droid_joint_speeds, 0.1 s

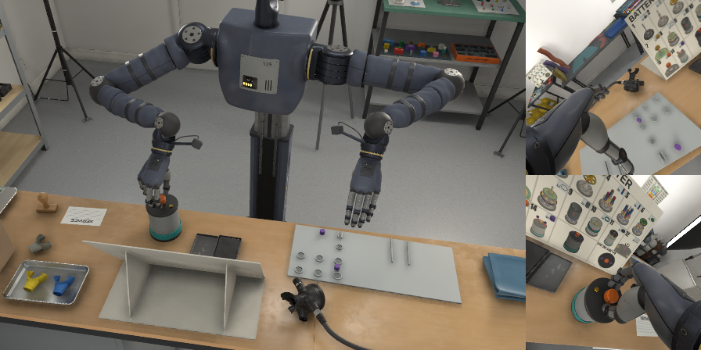R joints 55 52 -69 124 33 -84 72, 493 -187 142, 0 -1 -100, 100 -8 0, 35, tips 15 22 124, 24 71 125, 6 72 126, -10 40 66, -21 39 60. L joints 98 91 -100 129 65 -59 45, 443 360 229, 0 -4 -100, -100 0 0, 96, tips 15 28 113, 21 -122 114, 4 -121 117, -13 -121 113, -29 -114 95. Torso joints 834. Base. Camera 1375 335 1112, -73 -18 -66, -26 96 3

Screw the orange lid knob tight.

[0.29, 0.42, -0.25, -0.31, 1.18, 1.49, -2.29, 0.64, 0.000, 0.000, 0.000, 0.000, 0.000, 0.000, 0.000, 0.000, 0.000, 0.000, 0.000, 0.000, 0.000, 0.000, 0.000, -0.24, -0.35, -0.13, 0.17, -0.44, 0.28, 0.92, 0.00, 0.001, -0.016, 0.008, 0.000, 0.015, 0.009, 0.000, 0.014, 0.010, 0.000, 0.013, 0.010, -0.001, 0.010, 0.014, 0.004, 0.000, 0.000, 0.00]
